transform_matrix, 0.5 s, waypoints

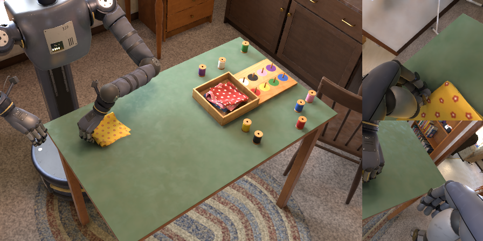R 472 -275 172, 7 5 -100, 81 57 9, 29, tips 15 25 124, 21 69 125, 4 69 125, -13 70 121, -27 72 110. L 450 -73 21, 1 3 -100, 5 100 4, 0, tips 14 -51 120, 22 -56 125, 4 -54 124, -13 -54 122, -28 -56 110. Base. Camera 1472 -431 1310, -51 41 -75, 59 81 4
right matrix: -0.576 0.814 0.075 0.472 0.817 0.574 0.049 -0.275 -0.003 0.089 -0.996 0.172; gripper: 0.029; thumb: 0.015 0.025 0.124; index: 0.021 0.069 0.125; middle: 0.004 0.069 0.125; ring: -0.013 0.070 0.121; little: -0.027 0.072 0.110
left matrix: -0.999 0.047 0.006 0.450 0.047 0.998 0.035 -0.073 -0.004 0.035 -0.999 0.021; gripper: 0.000; thumb: 0.014 -0.051 0.120; index: 0.022 -0.056 0.125; middle: 0.004 -0.054 0.124; ring: -0.013 -0.054 0.122; little: -0.028 -0.056 0.110
base: 0.000 0.000 0.000

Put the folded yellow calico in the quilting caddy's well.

right thumb: 0.015 0.024 0.124
left matrix: -0.999 0.046 0.007 0.450 0.047 0.998 0.035 -0.073 -0.005 0.035 -0.999 0.029; gripper: 0.044; thumb: 0.015 -0.016 0.125; index: 0.021 -0.077 0.125; middle: 0.004 -0.076 0.125; ring: -0.012 -0.074 0.121; little: -0.028 -0.079 0.110
base: 0.000 0.000 0.001
